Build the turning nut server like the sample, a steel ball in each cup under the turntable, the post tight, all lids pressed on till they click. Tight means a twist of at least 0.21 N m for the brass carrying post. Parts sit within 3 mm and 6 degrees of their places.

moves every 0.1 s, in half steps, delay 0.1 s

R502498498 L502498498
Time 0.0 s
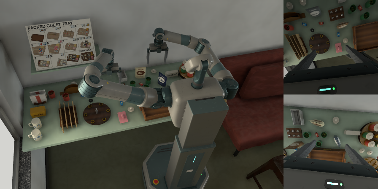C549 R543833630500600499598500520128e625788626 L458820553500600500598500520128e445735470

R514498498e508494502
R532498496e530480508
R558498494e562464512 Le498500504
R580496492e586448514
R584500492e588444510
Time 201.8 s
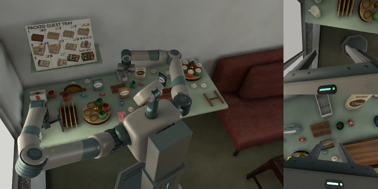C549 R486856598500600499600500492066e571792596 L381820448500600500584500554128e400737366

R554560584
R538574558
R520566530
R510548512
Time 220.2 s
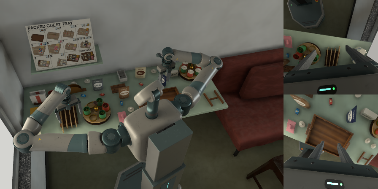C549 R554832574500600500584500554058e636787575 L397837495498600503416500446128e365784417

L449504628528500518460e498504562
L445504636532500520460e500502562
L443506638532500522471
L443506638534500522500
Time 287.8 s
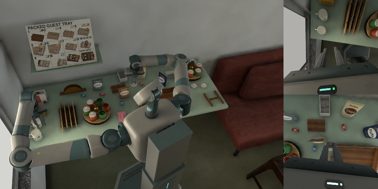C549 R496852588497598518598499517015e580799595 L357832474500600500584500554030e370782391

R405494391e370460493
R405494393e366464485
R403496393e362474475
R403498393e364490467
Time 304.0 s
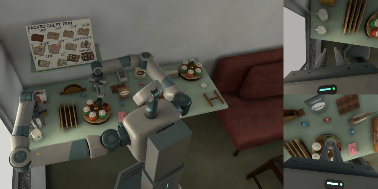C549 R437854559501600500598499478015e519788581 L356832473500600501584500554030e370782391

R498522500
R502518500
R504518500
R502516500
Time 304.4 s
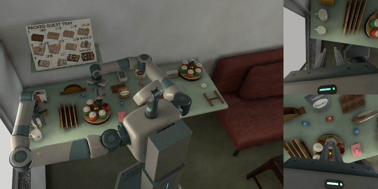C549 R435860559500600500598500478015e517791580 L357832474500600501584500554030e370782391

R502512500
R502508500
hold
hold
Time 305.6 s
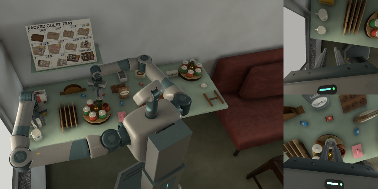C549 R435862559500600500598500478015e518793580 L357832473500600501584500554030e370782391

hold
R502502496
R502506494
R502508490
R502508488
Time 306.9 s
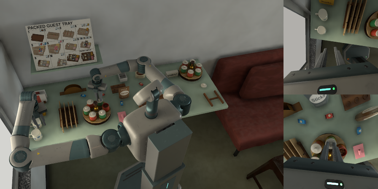C549 R435867557500600500598500478015e517795580 L357832473500600501584500554030e370782391

R504518500
R504522500
R504526500
R502500500
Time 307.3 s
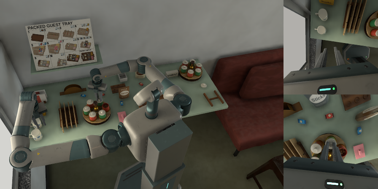C549 R435867557499600500598501478015e517796580 L357832473500600501584500554030e370782391

hold
hold
R504500500
hold
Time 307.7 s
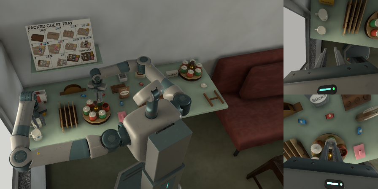C549 R434867557500600500598501478015e517796580 L357832474500600500584500554030e370782391

hold
R506500498
R508500498
hold
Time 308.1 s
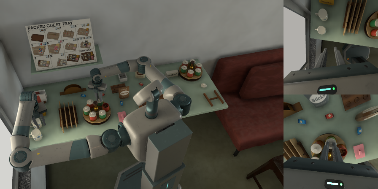C549 R435867557500600501598501478015e517796580 L357832473500600501584500554030e370782391

R508500500500500500514
R506500500
hold
hold
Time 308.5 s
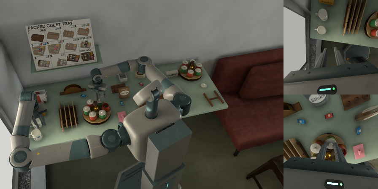C549 R435867557499600501598501478029e517796580 L357832473500600501584500554030e370782391

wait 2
R504478500
R506460502
R520448506500500500500
R542456510
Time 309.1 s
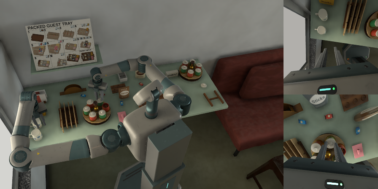C549 R436863557500600501598500478029e518793581 L357832474500600501584500554030e370782391

R576472522
R606486531500502500500
R628494539
R636498541
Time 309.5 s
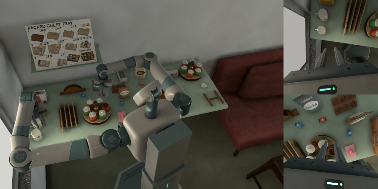C549 R448859561499600501598501478029e527791585 L357832473500600501584500554030e370782391

R638498541498502498500
R638500541498502498500
R638500539
R638500541500502498500
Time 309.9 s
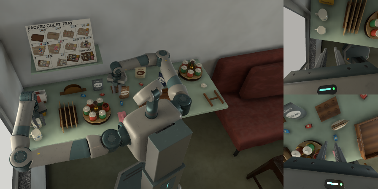C549 R471859567499600500597501477029e549791593 L357832473500600501584500554030e370782391

R638498541500504498500
R638498541500504498505e640498507
R638498541e642496497
R638498541e644496489
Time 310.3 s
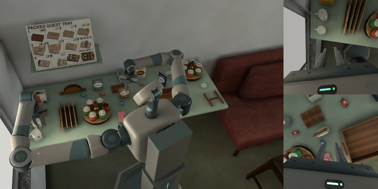C549 R494859574499600501597501475034e573792596 L357832474500600501584500554030e370782391

R638500541498502498500e644498481
R638500541
R638500541500504498500
R638500541
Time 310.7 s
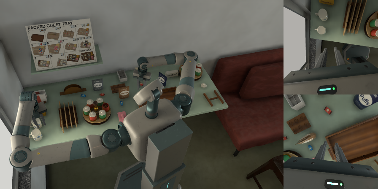C549 R517859581499600500597501474034e598791593 L357832473500600501584500554030e370782391

R638498541
R638498541500502500500
R638498541500504500500
R638498541
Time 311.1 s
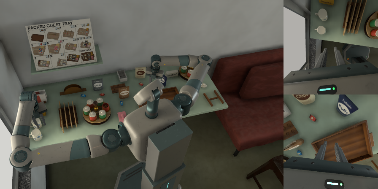C549 R543859589499600500596501473034e628792580 L357832474500600501584500554030e370782391

R638500541
R636500541500502498500
R636500541
R636498541500504498500
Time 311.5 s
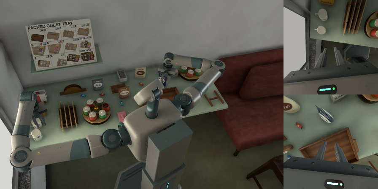C549 R563859595499600500596501471034e642792570 L357832474500600501584500554030e370782391

R638498541
R638498539
R636498539502502498500
R636498541
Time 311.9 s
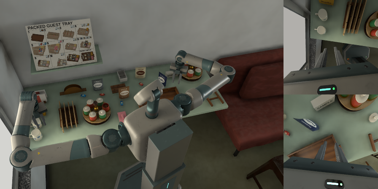C549 R589859602499600500595500470034e658791553 L357832474500600501584500554030e370782391

R636498541502504498500e544500440
R636500541e536504446 Le498504502
R636504539e530504452
R636506539500502500500e526502460
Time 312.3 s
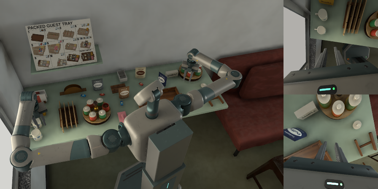C549 R608859609500600500595500468034e664791545 L357832474500600501584500554030e370783391

R636514539e520500468
R634520539500504498500e516500476
R630534539e508500486
R620548535e504502494
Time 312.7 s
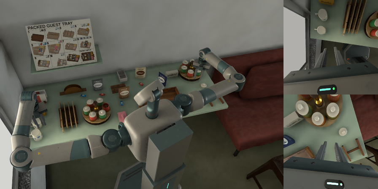C549 R631862615499600500594501467034e667791539 L357832474500600501584500554030e370782391

R596568527502502498500e498502502
R566576520e496504508
R534566510
R512546504
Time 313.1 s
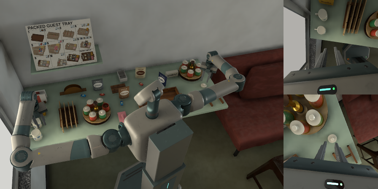C549 R647873620499600500594501466034e668792538 L357832474500600501584500554030e370783391

R502524502
R500512500
hold
hold
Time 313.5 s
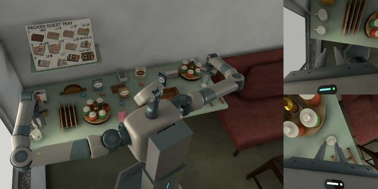C549 R648878620500600500594500466034e667792539 L357832474500600500584500554030e370783391

hold
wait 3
R498498496
hold
hold
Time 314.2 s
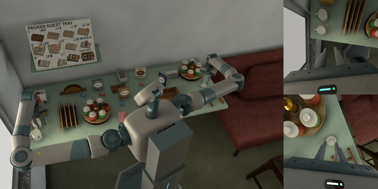C549 R647878620500600500594500466034e667792539 L357832474500600500584500554030e370783391

hold
R502504500500506500500
R506510504500512500500
R506520504500520500500
R504526504500522500500
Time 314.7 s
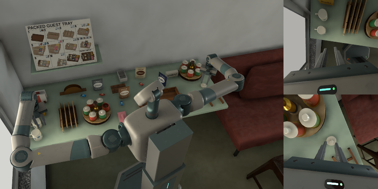C549 R648879620500600500593500462034e667792540 L357832474500600500584500554030e370783391

R502532500500516500500
R500534500
R500526498
R500516498
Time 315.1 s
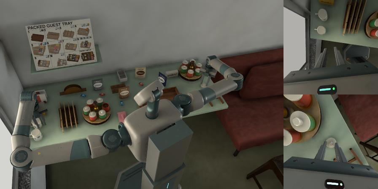C549 R648885621500600500589500454034e666792542 L357832474500600500584500554030e370783391

R500506498
hold
hold
R500498498500500500474
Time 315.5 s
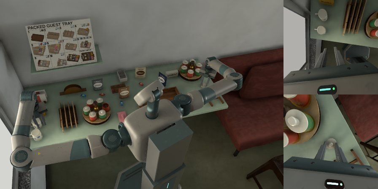C549 R648887621500600500589500454034e666792542 L357832474500600500584500554030e370783391

hold
hold
hold
hold
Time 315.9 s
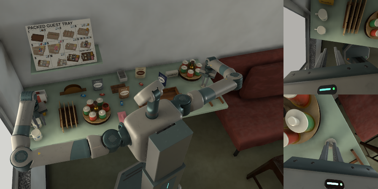C549 R648887621500600500589500454016e666792542 L357832474500600500584500554030e370783391

hold
R498476498
R494452496
R476420488
R454402480
R426400470e510500484 Le498500502
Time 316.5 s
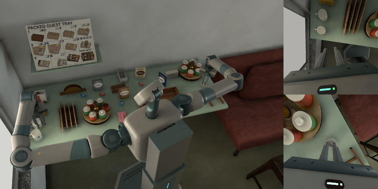C549 R647881621500600500589500454016e667792540 L357832474500600500584500554030e370783391

R406410461
R390426457
R380442451
R374456449
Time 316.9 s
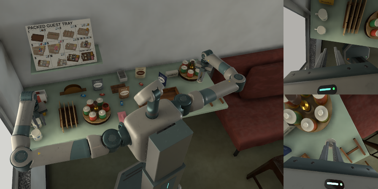C549 R630864614501600501589500454016e668791538 L357832474500600500584500554030e370783391

R370464447
R368472447
R368478447
R366484447
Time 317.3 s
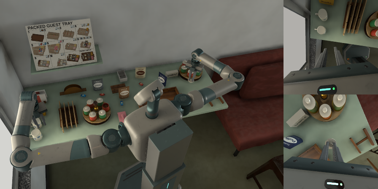C549 R611858607501600501589500454016e666791542 L357832474500600500584500554030e370783391

R366486447
R366490445500500502500
R368492445
R368494445e432498578 Le500500504
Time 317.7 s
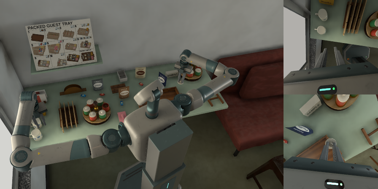C549 R589856599501600500589499454016e659791552 L357832474500600500584500554030e370783391

R368496447e422496584
R366496447e410494586
R368498447e400498589
R368498447e390498587
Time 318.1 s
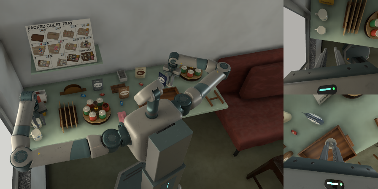C549 R566855590501600501589500454016e647791566 L357832474500600500584500554030e370783391

R368498447e384494583
R368498447
R368500447
R368498447
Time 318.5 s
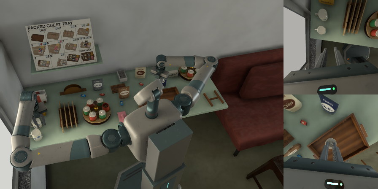C549 R544855582501600501589500454016e628790580 L357832474500600500584500554030e370783391

R368500447
R370498447e352498549
R370498447e348498539
R370498447e346496529
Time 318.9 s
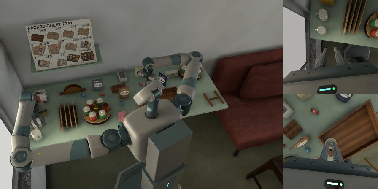C549 R521856574501600500589499454016e603790591 L357832474500600500584500554030e370783391

R370500447e344496519
R368498447 Le500496502
R368498447
R370498447
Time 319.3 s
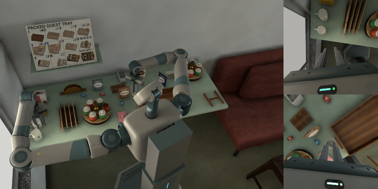C549 R495856564501600500589499454016e570788596 L357832473500600500584500554030e370782391

R370498447
R370498449
R370498449
R372498449
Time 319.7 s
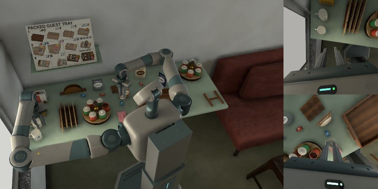C549 R476856557501600500589499454016e551789593 L357832473500600500584500554030e370782391

R376500451
R396504457
R420510466
R454514482500500504500
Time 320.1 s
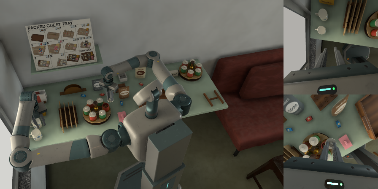C549 R454856549502600500589499454016e530789587 L357832473500600500584500554030e370782391

R480518492
R496518498
R502520500
R502518500
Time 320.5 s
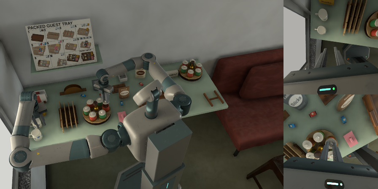C549 R448859546500600500589500454016e524791584 L357832474500600501584500554030e370782391

R502516500
R502512500e496500498
Re496496498
R504502500
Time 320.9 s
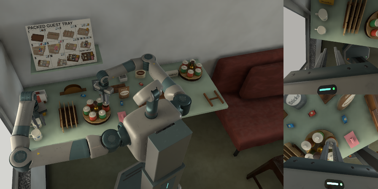C549 R448862546500600500589500454016e524793584 L357832473500600501584500554030e370782391

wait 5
R504498500
hold
hold
R502500498
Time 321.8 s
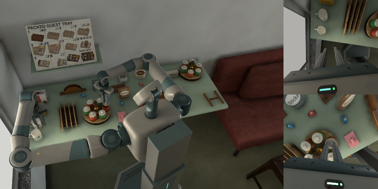C549 R448863547500600500589500454016e525792584 L357832474500600501584500554030e370782391

R502504496
R500506492
R498508490
R498506488
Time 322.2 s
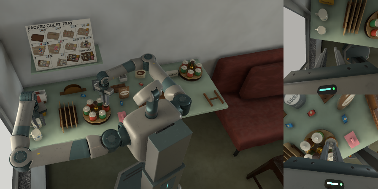C549 R448864546500600500589500454016e524793584 L357832474500600501584500554030e370782391

R498508490
R500510494
R502512498
R504514500
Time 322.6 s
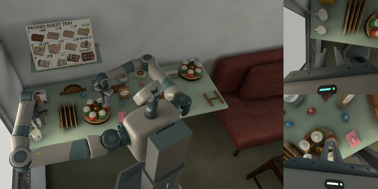C549 R447865545500600500589500454016e523794583 L357832473500600501584500554030e370782391

R504514500
R504514500
R502512500
R502516500
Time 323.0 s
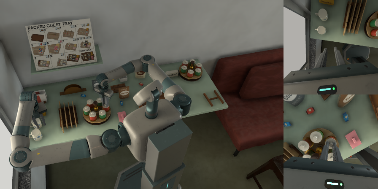C549 R447867545500600500589500454016e523795583 L357832473500600501584500554030e370782391

R502522500
R504524500
R502498500
R504498500
